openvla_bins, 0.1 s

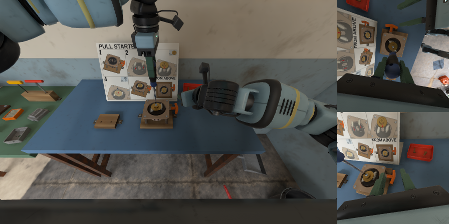R 71 -71 475, -28 -16 95, 94 -27 23, 40. L -57 -148 400, 0 64 76, -5 76 -64, 33. Base. Head 0 50. Camera 473, 0 -64 -76

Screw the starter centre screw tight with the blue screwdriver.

128 128 128 128 128 128 93 128 129 129 128 135 136 55 128 128 128 128 128
